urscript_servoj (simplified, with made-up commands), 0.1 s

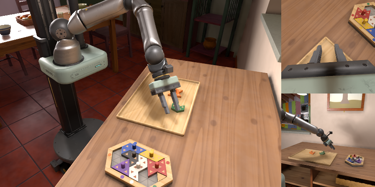R joints 124 -67 114 102 97 25 144, 692 56 88, 63 -24 -74, -35 -94 0, 36. Torso joints 480. Base. Camera 1028 -481 593, -56 60 -57, 73 68 0
servoj([2.1654, -1.1715, 1.9877, 1.7840, 1.6862, 0.4338, 2.5097])
rq_move(172)
set_torso([0.480])
set_base([0.000, 0.000, 0.0000])

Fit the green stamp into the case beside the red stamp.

servoj([2.0699, -1.1564, 1.9955, 1.8309, 1.6989, 0.4085, 2.5084])
